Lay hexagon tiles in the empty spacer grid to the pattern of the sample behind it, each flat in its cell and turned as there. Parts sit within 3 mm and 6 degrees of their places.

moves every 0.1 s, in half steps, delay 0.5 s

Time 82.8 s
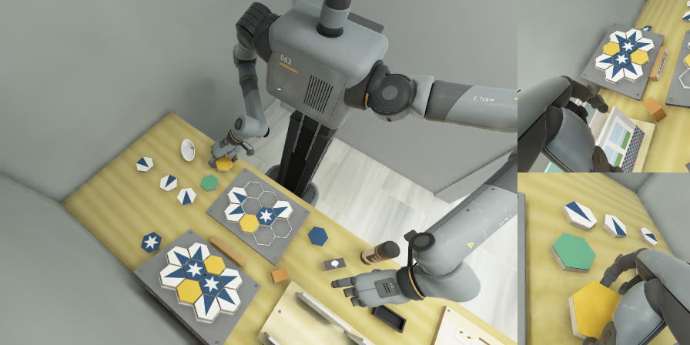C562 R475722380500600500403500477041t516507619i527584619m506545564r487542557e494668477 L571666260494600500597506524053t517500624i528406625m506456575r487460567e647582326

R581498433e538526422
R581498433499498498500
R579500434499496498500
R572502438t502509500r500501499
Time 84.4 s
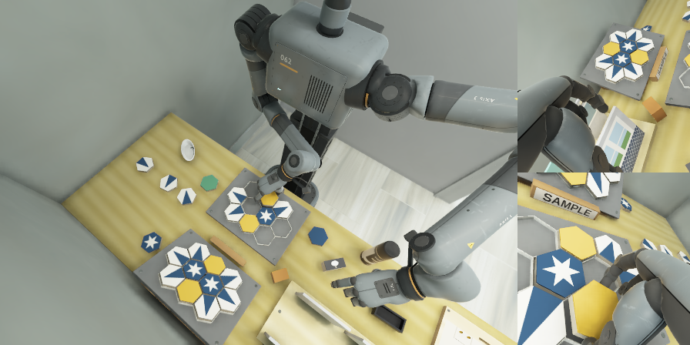C562 R520720342500600500404500472041t517507619i527584619m506545564r486543556e516683434 L571666260494600500597506524053t517500624i528406625m506456575r487460567e647582326

R498514501
hold
R500502500
hold
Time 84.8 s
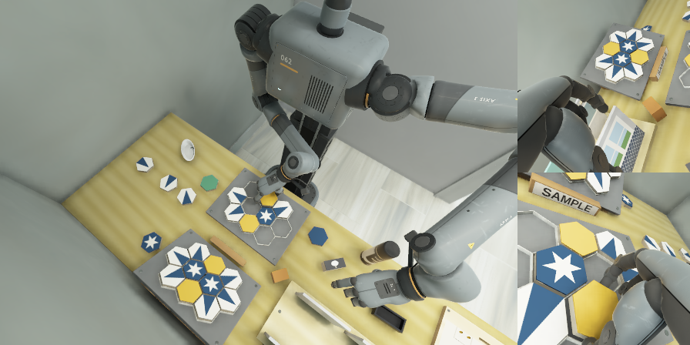C562 R520722342501600501404501473041t517507619i527584619m506545564r486543556e516683434 L571666260494600500597506524053t517500624i528406625m506456575r487460567e647582326

hold
Rt501507500i499494500
R500498500t500502500i500498500
R500494500t500499501i500500501
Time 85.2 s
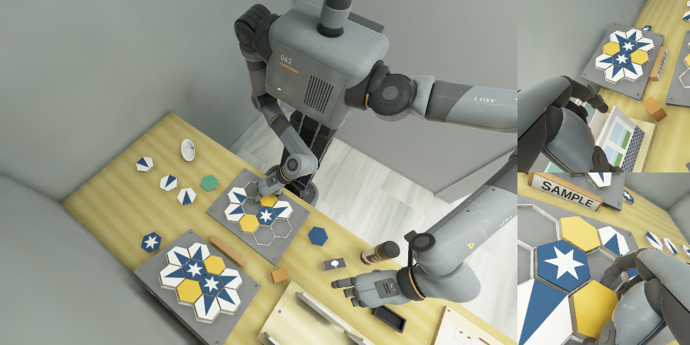C562 R520725342501600501403501474041t517507619i527584619m506545564r486543556e515683434 L571666260494600500597506524053t517500624i528406625m506456575r487460567e647582326

R498488501t500499502i500501502
R495480503t500499503i500502503
R486476504499500503500t500498503i500501504
R459476507499504503500t500496502i500505504m500499502r500499502
R434480511500506500500i500506503m500499505r500499505
R412486515500508500500t500497501m500500506r500499506
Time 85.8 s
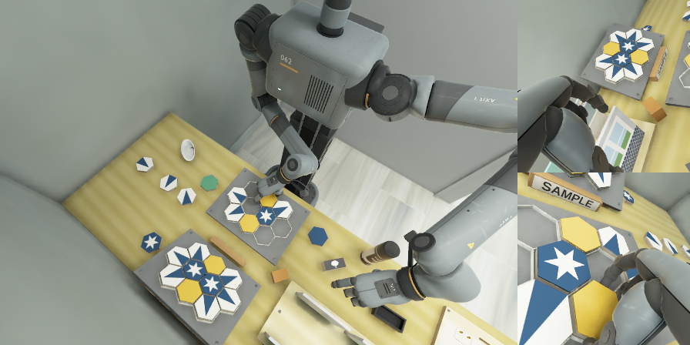C562 R520724342501600501403501474043t517506620i527585619m506545564r486543556e515683434 L571666260494600500597506524053t517500624i528406625m506456575r487460567e647582326

R397492517500508500500m500500506r500499505
R391494519500510500500m500500506r500499505e459502521
R391496519500510500500m500499505r500499504e457500518
R393496518501510502500r500499504
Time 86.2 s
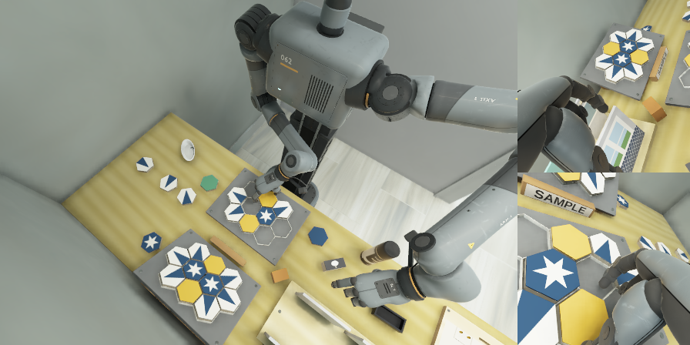C562 R516720343500600500403500475047t516503623i527588623m506545564r486543556e514683435 L571666260494600500597506524053t517500624i528406625m506456575r487460567e647582326

R395498516501508502500
R393498518498508501500
R393498518498510501500
R393498518501510502500e461496506
